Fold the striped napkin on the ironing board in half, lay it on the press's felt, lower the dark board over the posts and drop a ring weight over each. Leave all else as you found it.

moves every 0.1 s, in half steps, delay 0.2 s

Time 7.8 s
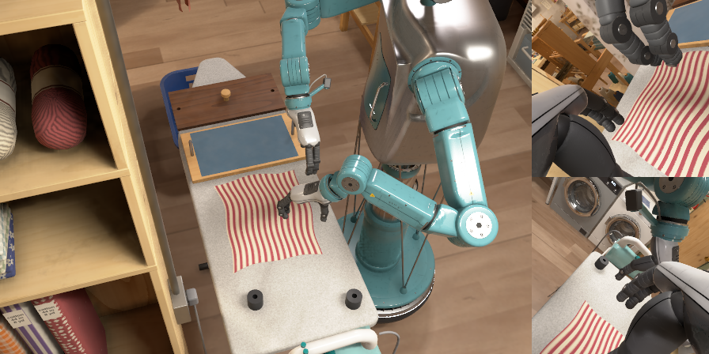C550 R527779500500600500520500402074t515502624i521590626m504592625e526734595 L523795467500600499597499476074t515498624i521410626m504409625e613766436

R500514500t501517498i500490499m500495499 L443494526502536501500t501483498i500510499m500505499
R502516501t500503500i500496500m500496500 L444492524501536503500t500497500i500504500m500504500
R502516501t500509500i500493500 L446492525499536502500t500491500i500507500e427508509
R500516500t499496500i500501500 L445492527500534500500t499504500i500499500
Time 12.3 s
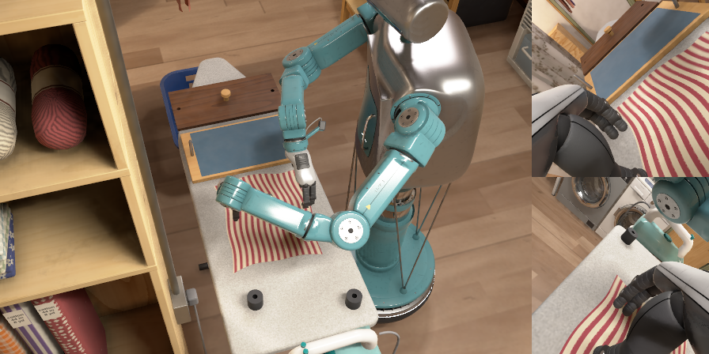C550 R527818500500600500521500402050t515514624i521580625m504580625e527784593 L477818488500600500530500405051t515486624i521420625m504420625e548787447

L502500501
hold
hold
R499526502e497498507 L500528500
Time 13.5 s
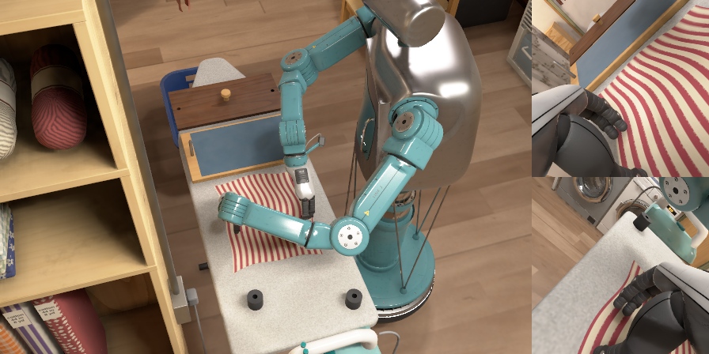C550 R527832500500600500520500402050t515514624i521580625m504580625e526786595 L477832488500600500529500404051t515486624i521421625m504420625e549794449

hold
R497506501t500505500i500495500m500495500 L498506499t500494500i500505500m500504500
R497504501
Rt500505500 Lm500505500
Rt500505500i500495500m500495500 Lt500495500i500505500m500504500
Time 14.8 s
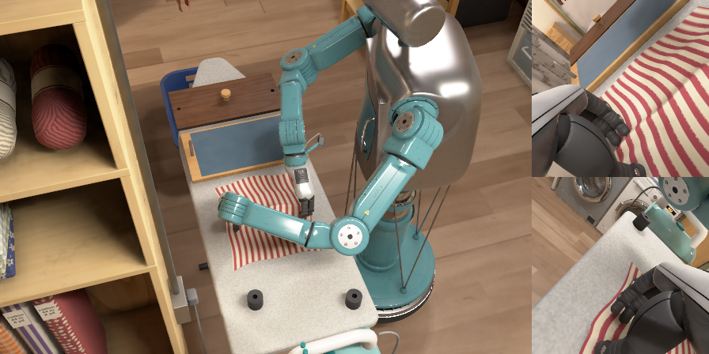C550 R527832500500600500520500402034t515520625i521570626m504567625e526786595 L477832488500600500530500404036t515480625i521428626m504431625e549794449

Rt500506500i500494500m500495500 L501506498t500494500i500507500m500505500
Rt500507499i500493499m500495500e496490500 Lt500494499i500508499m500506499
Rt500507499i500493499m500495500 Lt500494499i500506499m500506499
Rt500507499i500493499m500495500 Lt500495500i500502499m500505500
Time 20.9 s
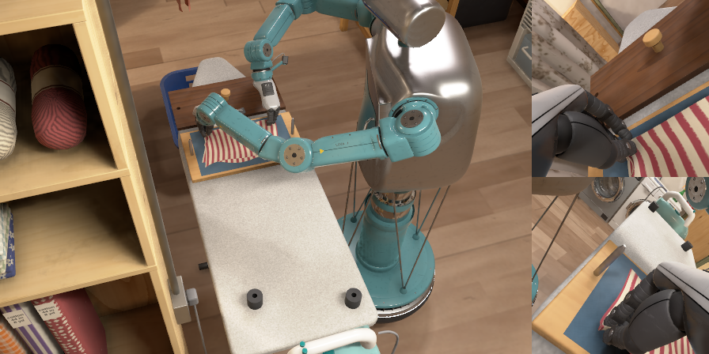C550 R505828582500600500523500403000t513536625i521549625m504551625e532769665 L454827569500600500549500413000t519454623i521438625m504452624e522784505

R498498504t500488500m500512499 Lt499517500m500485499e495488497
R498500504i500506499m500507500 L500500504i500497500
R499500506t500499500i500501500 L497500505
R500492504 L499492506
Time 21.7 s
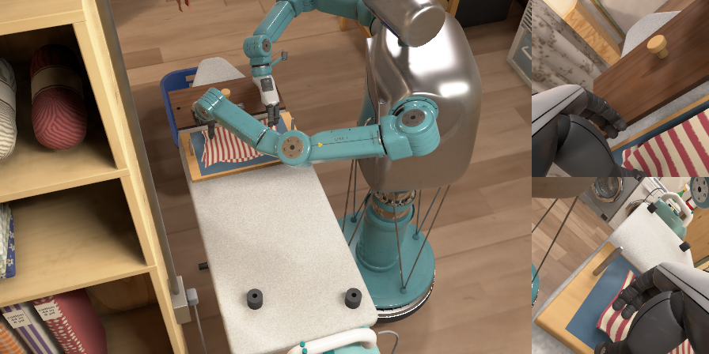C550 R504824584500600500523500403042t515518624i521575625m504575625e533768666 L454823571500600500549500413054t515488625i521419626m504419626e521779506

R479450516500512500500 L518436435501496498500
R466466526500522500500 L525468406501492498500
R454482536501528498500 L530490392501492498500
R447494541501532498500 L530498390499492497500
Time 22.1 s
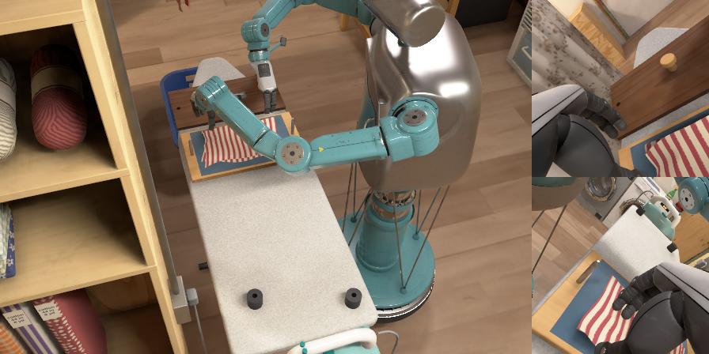C550 R501812587499600500517500401042t515518624i521575625m504575625e534763668 L456807561500600500551500414054t515488625i521419626m504419626e519775496

R443500544500532500500 L528502391499492497500
R445502545499532502500 L528502391500492500500
R445504545500532500500e510492511 L529502390500492500500
R446506543500532500500 L530502390499492497500
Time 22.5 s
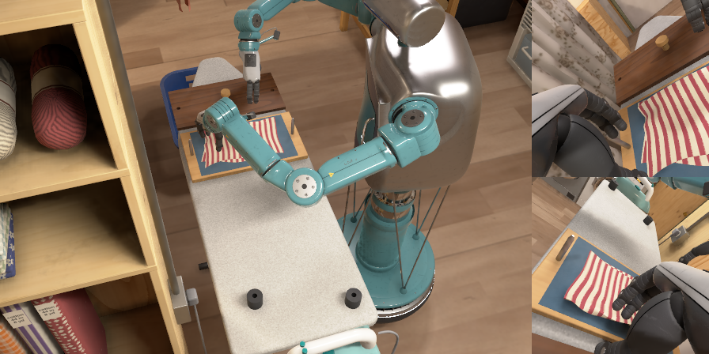C550 R490810595500600500495500400042t515518624i521575625m504575625e536761671 L462806538500600500556500417054t515488625i521419626m504419626e524779474

R444506542502532501500 L530502390499492497500
R446510543502532501500 L530502392500492500500
R446512543499532502500 L528500391500492500500
R450514540499530502500 L528500391499492497500
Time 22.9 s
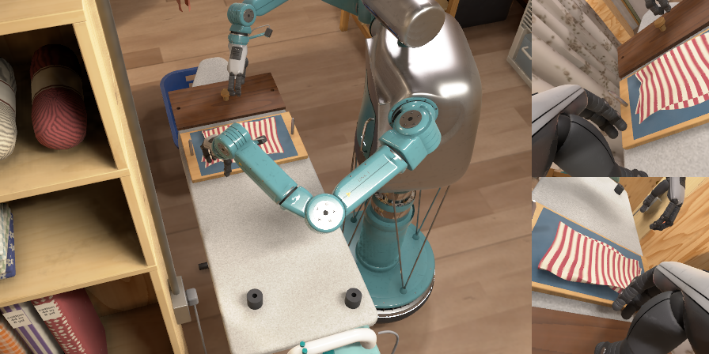C550 R478811604501600500471500404042t515518624i521575625m504575625e538761673 L469807515500600500561500421054t515488625i521419626m504419626e535782456

R455514534502526501500 L528500391499492497500
R466512526502520501500 L530500392500494500500
R482506514 L530502390500492500500
L530500390500492500500
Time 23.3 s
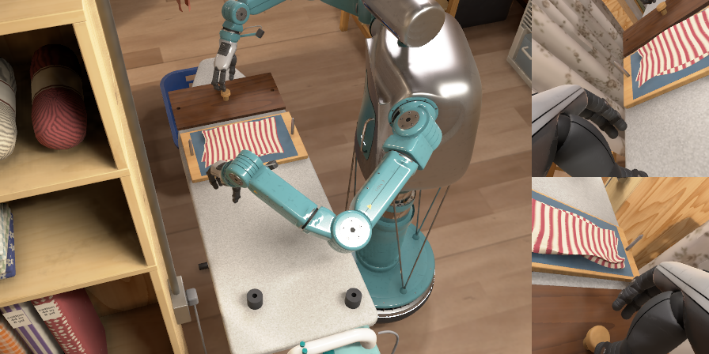C550 R468814612500600500452500412042t515518624i521575625m504575625e538762673 L475807491500600500565500424054t515488625i521419626m504419626e548780442

R500500500500500500500 L528500391498492499500
L528502391498492499500
L528502391501492498500
L530504392501492498500
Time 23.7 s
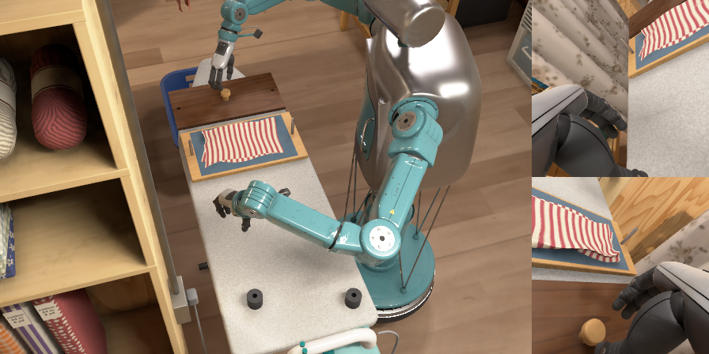C550 R467815614500600500450500414042t515518624i521575625m504575625e537762672 L481807471500600500569500428054t515488625i521419626m504419626e561776432

L530512392498492499500
L529522394498492499500
L526534399500492500500
L523540411500494500500
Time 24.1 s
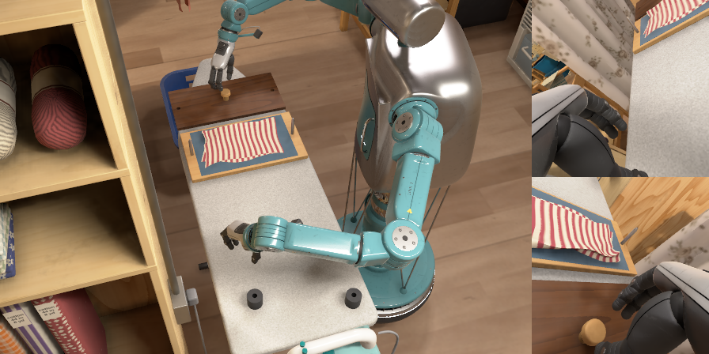C550 R467815613500600500450500414042t515518624i521575625m504575625e537762672 L488808445500600500574500432054t515488625i521419626m504419626e572770427

L519538432498496499500
L513528455498496499500
L506514478
hold
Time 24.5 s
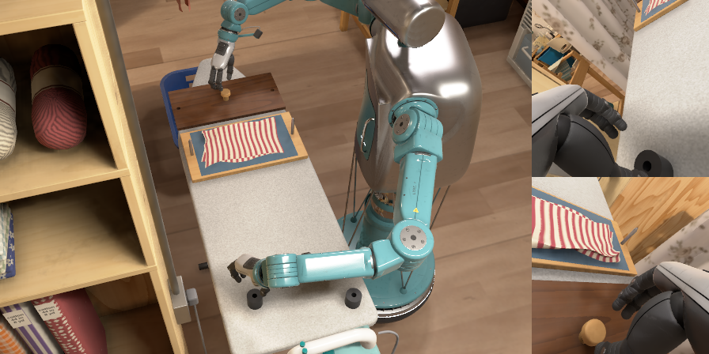C550 R467815613500600500450500414042t515518624i521575625m504575625e537762672 L492816428500600500576500435054t515488625i521419626m504419626e577768425

hold
hold
hold
R501514498 L499516502500502500500
R502528496500498500500 L500532504
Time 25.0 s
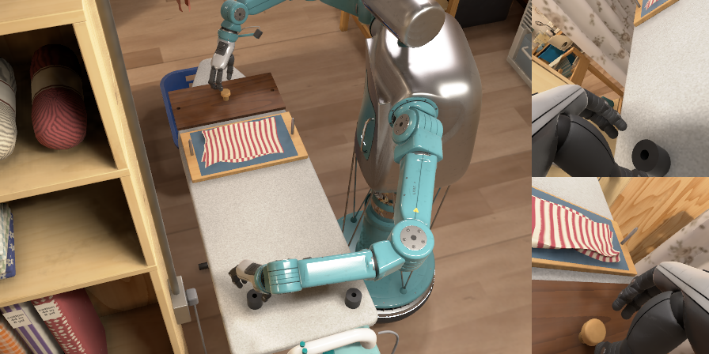C550 R467815613500600500450500414042t515518624i521575625m504575625e537762672 L493817426500600500577500436054t515488625i521419626m504419626e577768425

R502534496 L500542504500502500500
R502532496500498500500e499506497 L501538503
R503530499 L502534501
R500526500 L502530501
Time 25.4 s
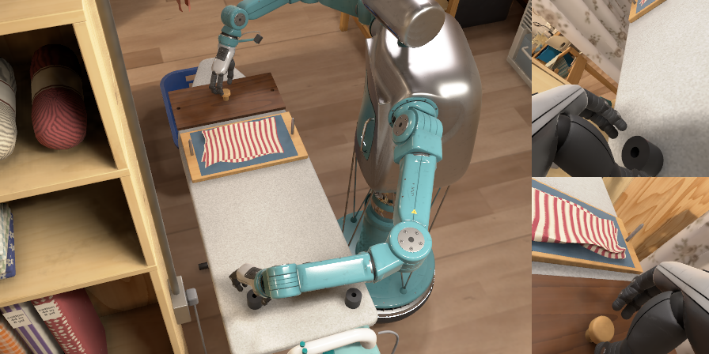C550 R467820613500600500451500413042t515518624i521575625m504575625e537764672 L492824427500600500576500435054t515488625i521419626m504419626e577771426

R500516500 L500518500
R500506500
hold
R500500500t500503500i500498500m500497500 L500500500t500496500i500503500m500503500
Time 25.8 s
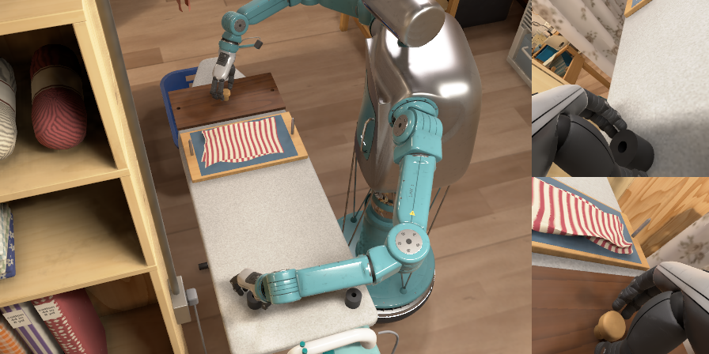C550 R467825613500600500451500413042t515518624i521575625m504575625e537765671 L493829427500600500576500435054t515488625i521419626m504419626e577773426

Rt500505500i500495500m500495500 Lt500493500i500505500m500505500
Rt500505500m500495500 Lm500505500
Rt500504500i500495500m500495500 Lt500495500i500505500m500505500
Rt500503500i500495500m500495500 Lt500496500i500506500m500505500
Rt500503500i500495500m500495500 Lt500496500i500506500m500506500
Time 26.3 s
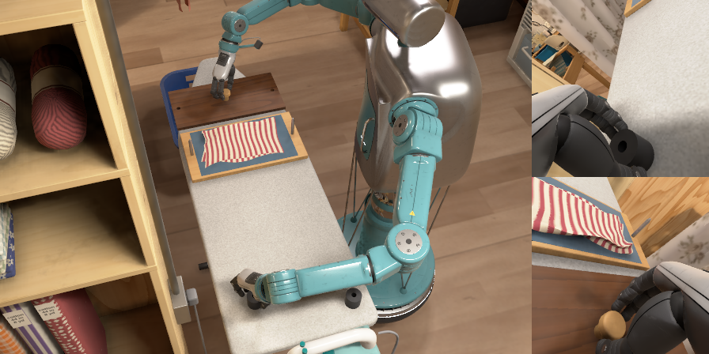C550 R467825613500600500451500413034t515522624i521572625m504571625e537765671 L493829427500600500576500435045t515482625i521423626m504423626e577773426

Rt500503500i500495500m500495500 Lt500496500i500506500m500506500
Rt500504500i500501500m500495500 Lt500501500i500506500m500506500
Rt500499500m500495500 Li500501500m500506500
Rt500507498i500493498m500498498 Lm500506500
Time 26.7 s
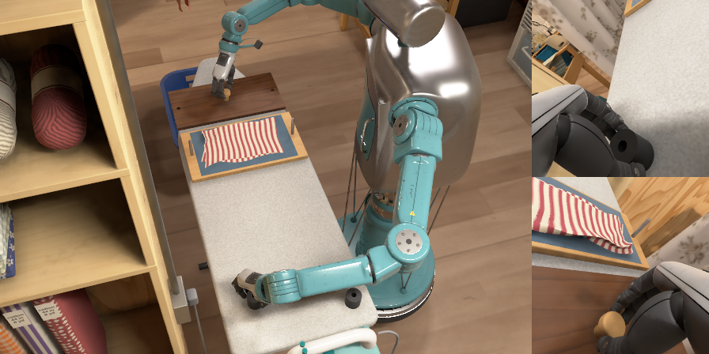C550 R467825613500600500451500413026t515525624i521568626m504565626e537765671 L493829427500600500576500435035t515479625i521429626m504429626e577773426

Rt501515496i499488497m500496497 Lt500498499i500503499m500501499
Lt501490498i500508498m500502498
Rt501516496i499489497m501495498 Lt501485497i500511498m500503498
Lt501483497i500512497m500505498
Lt501483497m500506499
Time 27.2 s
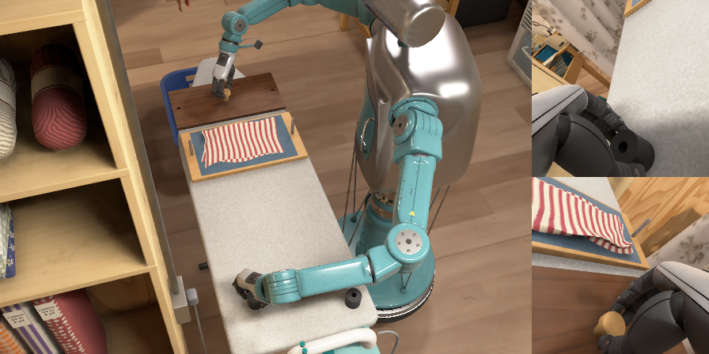C550 R467825613500600500451500413023t515527624i521566625m504564625e537765671 L493829427500600500576500435032t515479624i521432625m504434625e577773426

Rt501516496 Li499512497
hold
hold
hold
hold
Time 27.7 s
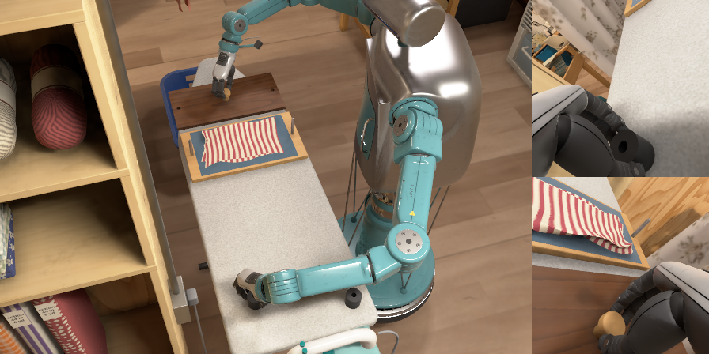C550 R467825613500600500451500413023t515527624i521566625m504564625e537765671 L493829427500600500576500435030t515479624i521432626m504435625e577773426

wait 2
R500474500 L500476500
R500446500 L499452502
R498418499t501517495i500488497 L499430511t502482496i500513496e506466492
R503406495t502520494i499486496m500494498 L500424527500502500500t502479495i499515496m501505498
R506404483t502522493i499485495m500493498 L499436548500506500500t502477494i499516495m501506497
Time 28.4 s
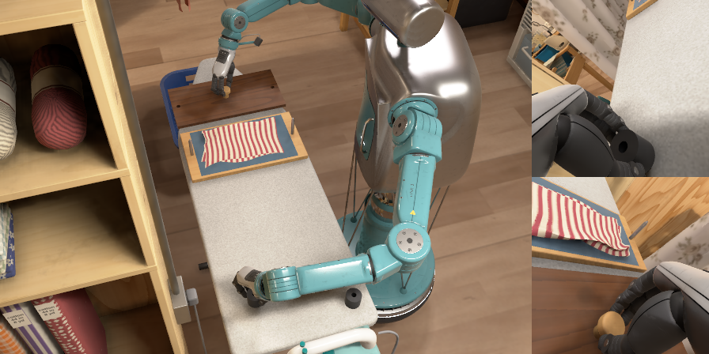C550 R467820613500600500451500413023t515527624i521567625m504564625e537764672 L492824427501600500576499435030t515479624i521432626m504435625e577771426

R511414468 L497456567502510501500t502476493i499517495
R516440443t502523492i499484495m500492497e488468488 L498476579502512501500
R521462424e483474481 L498488583500512500500
R525482415e477484474 L497496585500512500500
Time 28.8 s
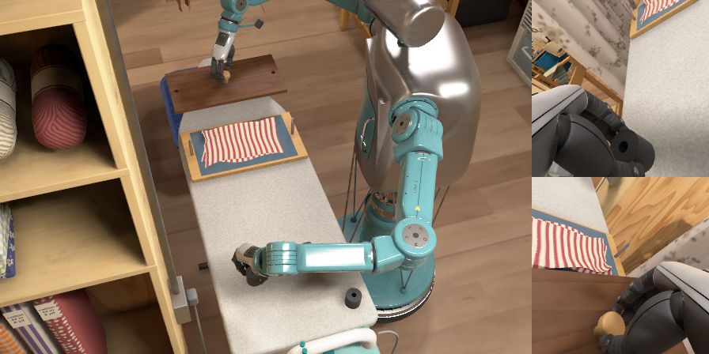C550 R468802609500600500451500413022t515527624i521566625m504563625e537757672 L492812437500600500573500432030t515478624i521433626m504435625e578766425

R526494413e476490471 L497496585502512501500
R526500413e473490465 L497496585502512501500
R527500411e471488459 L497496585500512500500
R527498411 L497494585500512500500
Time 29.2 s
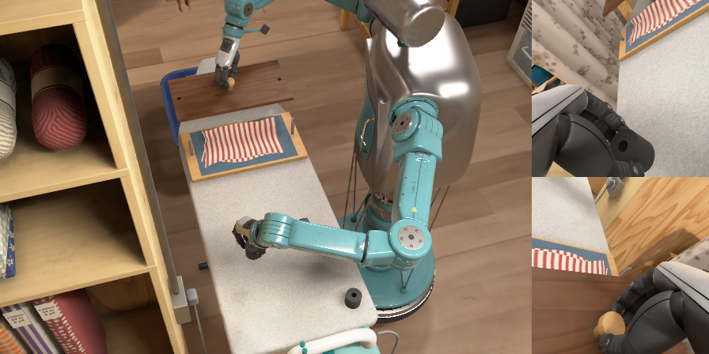C550 R473797592500600500451500413022t515528624i521566625m503563625e532753666 L491810454500600500567500426029t515478624i522432626m504435625e576768426

R526498413 L497494585502512501500
R525500415 L497494585503512499500
R525502421 L497494585501510498500
R518510444 L497496585500510500500
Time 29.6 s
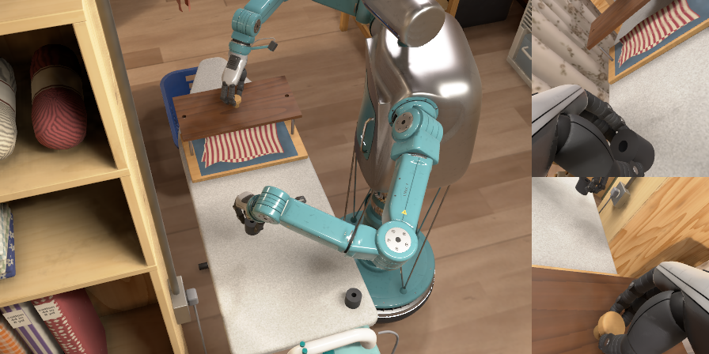C550 R479798573500600501451501413022t515528624i521566625m503563625e525751657 L491810473500600500560500420029t515478624i522432626m504435625e569774429

R509516471 L498496583502512501500t503477494i499518494
R504512491 L499496571502510501500
R501504498 L499496553500506500500
L500496529500504500500
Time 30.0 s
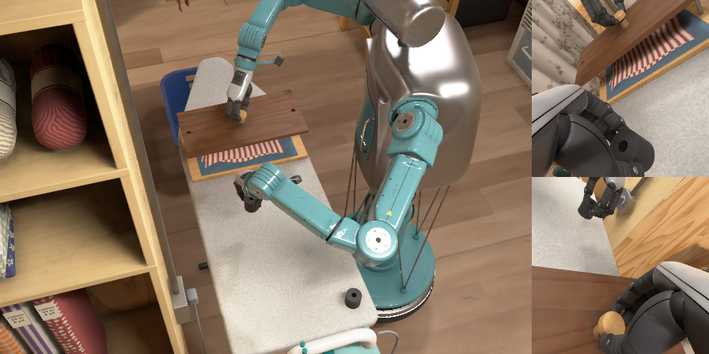C550 R482800561500600500451501413022t515528624i521566625m503563625e521751649 L490809491501600500554500416029t515478624i522432626m504435625e560779434

hold
hold
R502496501
hold
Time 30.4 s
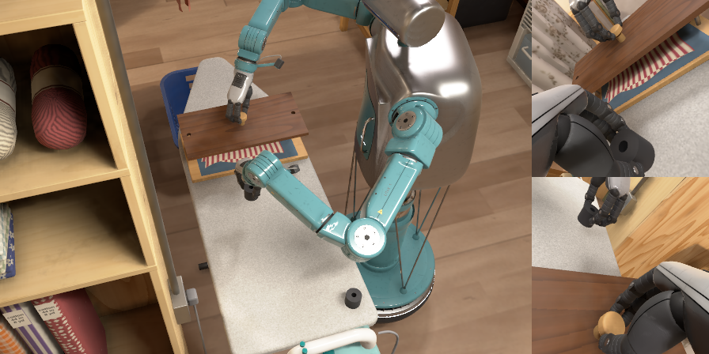C550 R482801561500600500451500413022t515528624i521566625m503563625e521752649 L490809498501600500551500414029t515478624i522433626m504435625e556781437

R502498501499500502500
R500500500496500503500 Lt504476493m500506498
R502506501496500500500e502502505
R502508501e501502503
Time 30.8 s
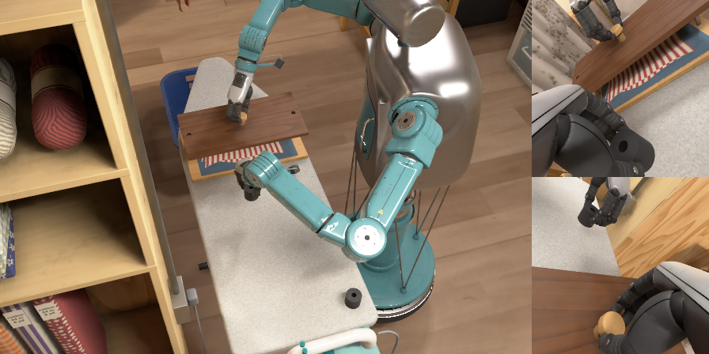C550 R482801561500600500451500413022t515528624i521566625m503563625e521752649 L490809498501600500551500414029t515478624i522433626m504435625e556781437

R500512500e500504500
R500514500e500506500
R500516500 L502498501
R502518501
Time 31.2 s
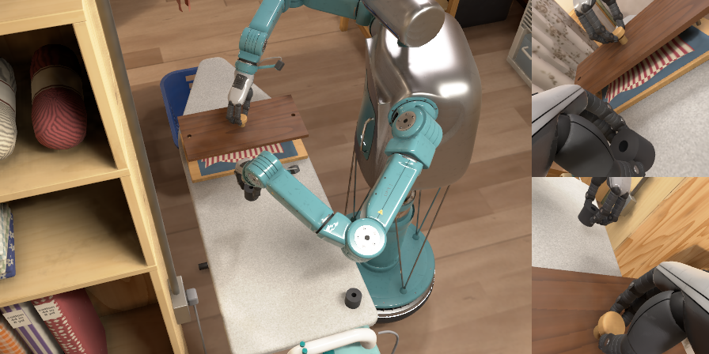C550 R482804561500600498451498413022t515528624i521566625m503563625e522753650 L490809498501600500551500414029t516478624i522432626m504435625e556781437

R502514501
R502506501
hold
hold
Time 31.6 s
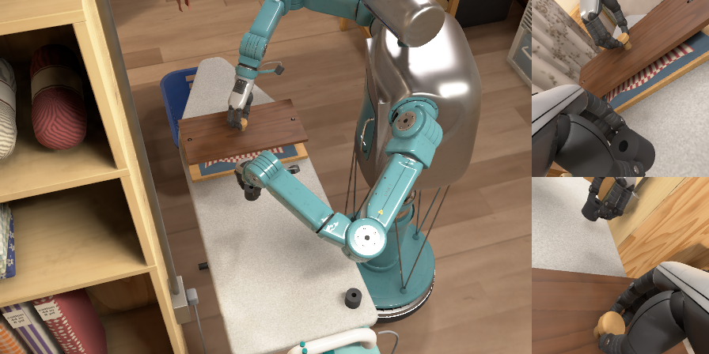C550 R483808561500600498451498413022t515528624i521566625m503563625e522755650 L490809498501600500551500414029t516478624i522432626m504435625e556781437

hold
R501514498
R501532498499500502500
R501542498
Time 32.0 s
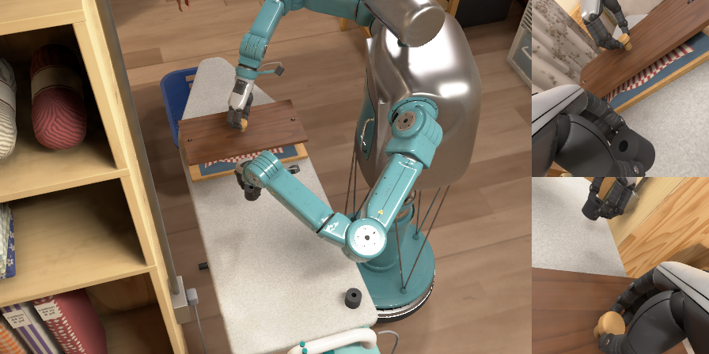C550 R483808561500600498451498413022t515528624i521566625m503563625e522755650 L490809498501600500551500414029t516478624i522432626m504435625e556781437

R500538500
R500532500
R500524500
R500512500
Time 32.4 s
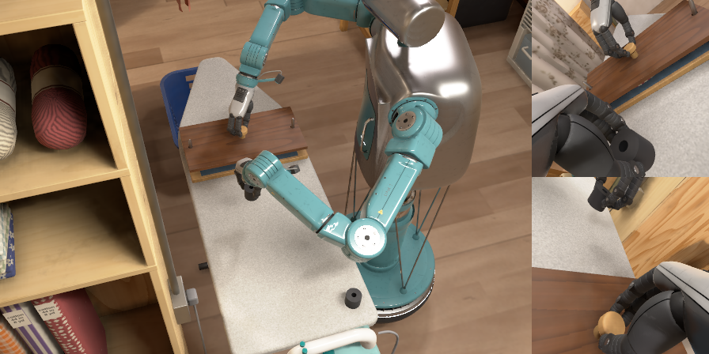C550 R482816561499600498451498413022t515528624i521566625m503563625e522760649 L490809498501600500551500414029t516478624i522432626m504435625e556781437

R502508501t501517495i500487496m501494498
Rt500506499i500495499m500498499
Rt500499500i500501500m500501500
Rt500499500m500501500
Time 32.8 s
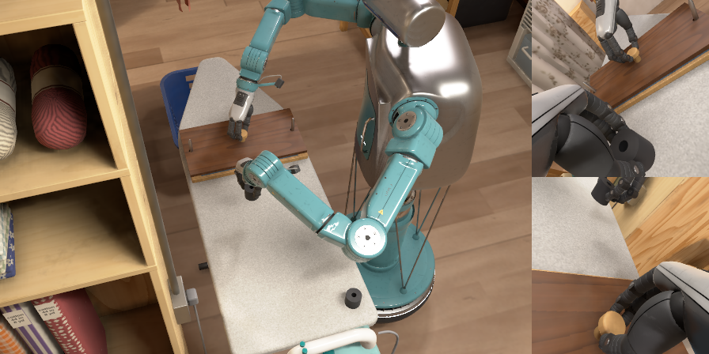C550 R482819560499600498451497413022t515528624i521567626m504564625e522762649 L490809498500600500551500414029t516478624i522432626m504435625e556781437

Rt500498500i500502500m500502500 Lm500505499
Rt500498500i500502500m500502500
Rt500495500i500505500m500507500
Rt500492500i500508499m500511499
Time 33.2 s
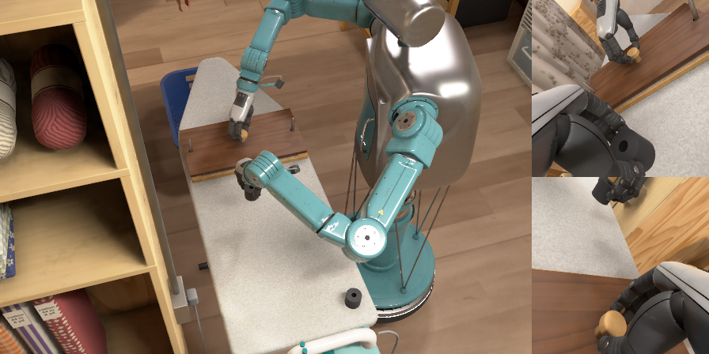C550 R482820560499600498451497413027t515525624i521569626m503566625e522762649 L490809498501600500551500414029t516478624i522432626m504435625e556781437

Rt500494501i500505500m501509500
Rt500497500m501504500
hold
Ri500499500m500499500
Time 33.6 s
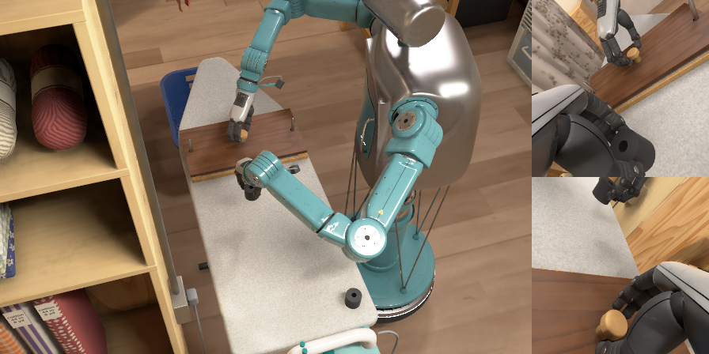C550 R483820561499600498451498413043t515518624i521576625m504576625e522762649 L490809498501600500551500414029t516478624i522432626m504435625e556781437

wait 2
R500474500 L482492520500494500500
R499448502e500466504 L465486541500490500500
R501424516 L451482556500486500500
R504414533 L445482564500484500500
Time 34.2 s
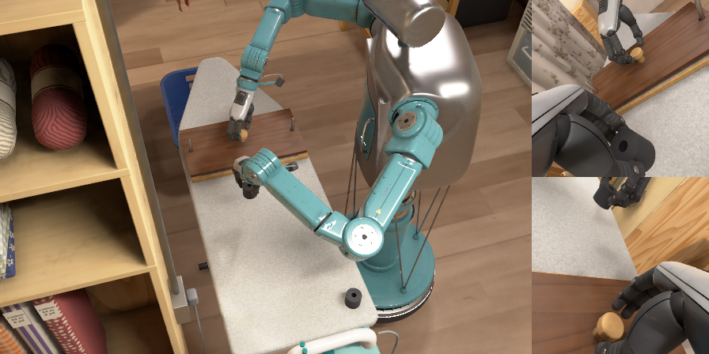C550 R483816560499600498451497413041t515519624i521575626m504575625e522761649 L487808500501600500553500415029t516478624i522432626m504435625e554782438

R511430561500498500500 L442484570499482502500
R516460587503496499500 L440486569499482502500
R518484602503494499500 L439488571500482500500
R516494605e558500577 L439490571500482500500
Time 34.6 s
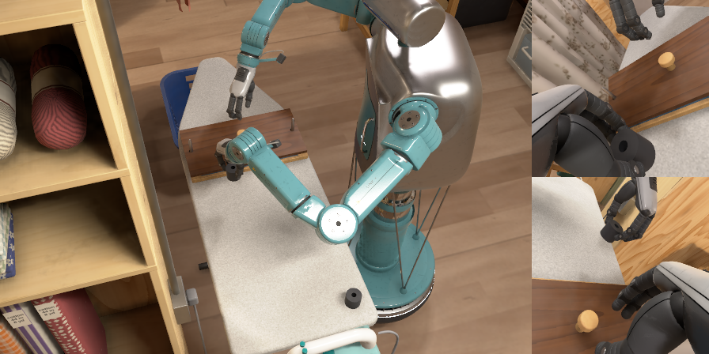C550 R483802567499600498451497413041t515519624i521575626m504575625e525753656 L477805512501600500561500421029t516478624i522432626m504435625e541783449

R517500608501496498500e565498573 L440494569499482502500
R517500608501496498500 L440496569501482503500t502477493i498519493m501505498
R518500606501496498500 L440498569501482503500
R518502606503496499500 L438500568499482502500
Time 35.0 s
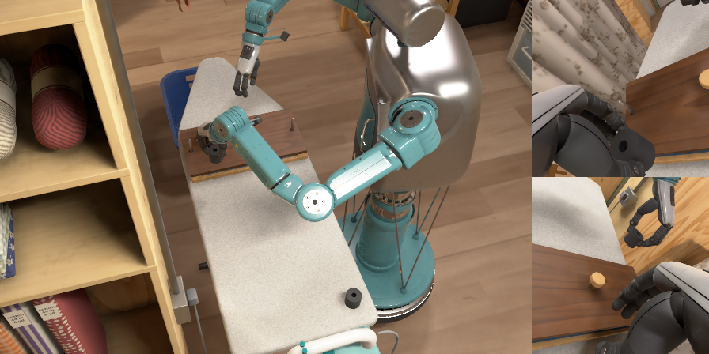C550 R488800593499600499455498411041t515519624i521575626m504575625e537753672 L463804529501600500572499431029t516478624i522432626m504435625e529781464

R518500606503496499500 L438500568499482502500
R516500601501496498500 L441500567500484500500
R514500582 L454504553502486501500
R510500558503498499500 L469508536501490503500
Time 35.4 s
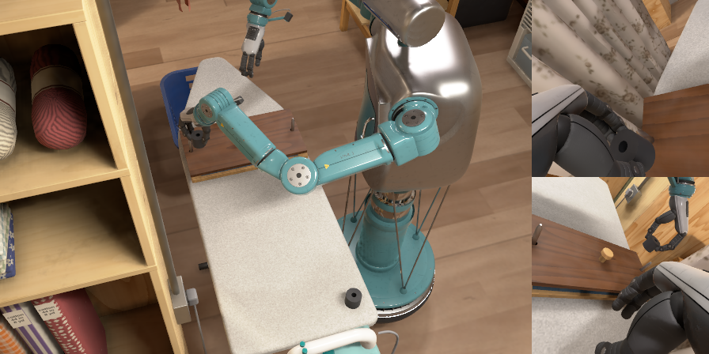C550 R491800615499600499457499410041t515519624i521575626m504575625e552755684 L450804543501600500581499441029t516478624i521433625m504435625e521777482

R506500529503498499500 L484508515
L494502504
hold
hold
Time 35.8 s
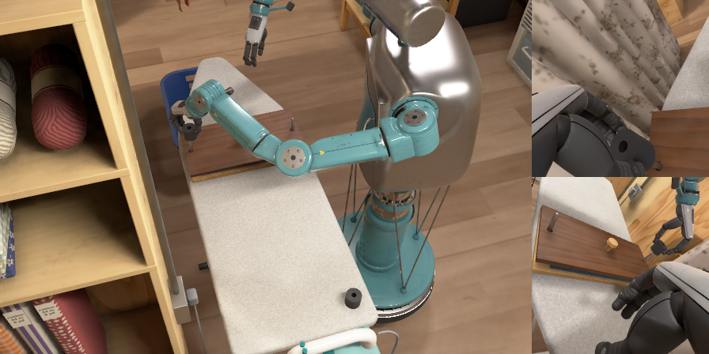C550 R493800626500600500459500409041t515519624i521575626m504575625e560755688 L444805550501600500584500446029t516478624i521433625m504435625e519774493

hold
L498506499
L495514497
L496516498
L498516499
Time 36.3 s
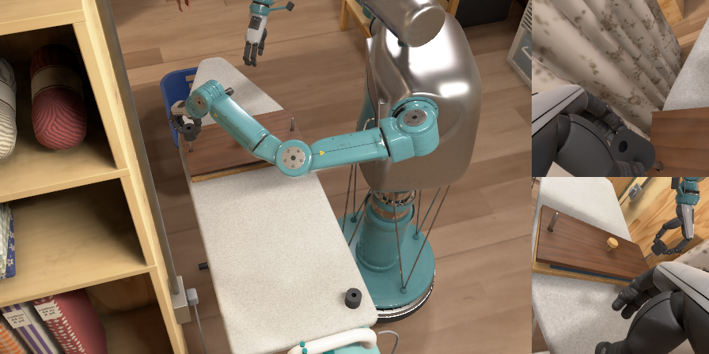C550 R493800626500600500459500409041t515519624i521575626m504575625e560755688 L444806550500600500584500446029t516478624i521433625m504435625e519774493

L500522500
L500528500
L500538500t501476494i499518494m501504499
L502546501
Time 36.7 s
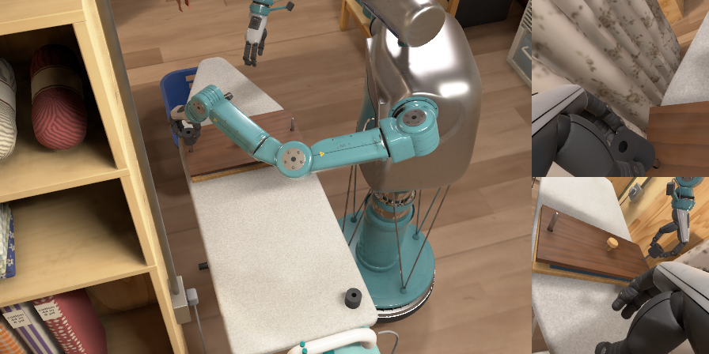C550 R493800626500600500459500409041t515519624i521575626m504575625e560755688 L443810550500600500584500446029t516478624i521433625m504435625e519776493

L502540501
L502530501e502508496
L500514500
L501506498t501482496i500514496m500503499
